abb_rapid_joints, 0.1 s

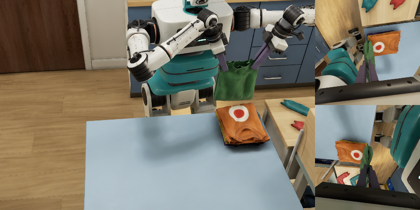R joints 96 15 -61 116 104 -91 26, 287 63 1099, -2 40 -92, -98 16 9, 8. L joints 108 65 -76 120 131 -96 -34, 307 190 1099, -14 -37 -92, 98 -16 -9, 8. Torso joints 346. Base. Camera 1465 -588 2037, -72 22 -66, 28 96 2
T_ROB_R: MoveAbsJ [95.6,15.2,-61.5,116.3,103.9,-91.1,25.6], vmax, fine, tool0;
T_ROB_R: g_MoveTo 8.0;
T_ROB_L: MoveAbsJ [107.7,65.4,-76.3,119.8,130.7,-95.9,-34.0], vmax, fine, tool0;
T_ROB_L: g_MoveTo 7.8;
Set_torso [345.6];
Set_base [0.0,0.0,0.0];

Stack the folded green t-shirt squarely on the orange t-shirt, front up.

T_ROB_R: MoveAbsJ [95.4,14.0,-61.9,115.4,103.2,-90.4,25.8], vmax, fine, tool0;
T_ROB_R: g_MoveTo 8.1;
T_ROB_L: MoveAbsJ [107.3,66.6,-76.5,119.0,131.2,-97.3,-35.5], vmax, fine, tool0;
T_ROB_L: g_MoveTo 5.0;
Set_base [0.2,0.0,0.0];
